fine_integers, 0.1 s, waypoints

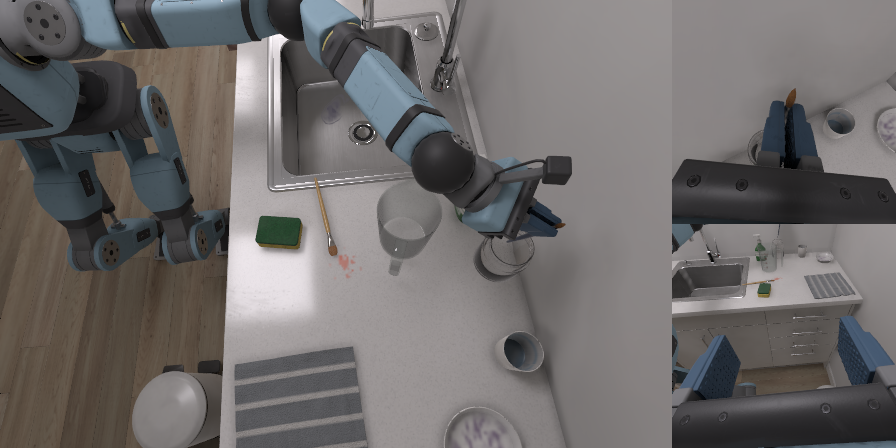R 418 -65 399, 9 97 -21, 99 -5 16, 94. L 498 1024 286, 38 80 -46, 84 -51 -20, 5. Camera 679 764 783, -39 -4 -92, 7 99 -8
41783,-6515,39875,-13444,-14529,-12665,9400,49799,102359,28581,-20156,-9780,-10643,474

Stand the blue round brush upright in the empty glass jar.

41780,-6535,39875,-13440,-14528,-12666,9400,49571,103810,27963,-19959,-9837,-10829,0
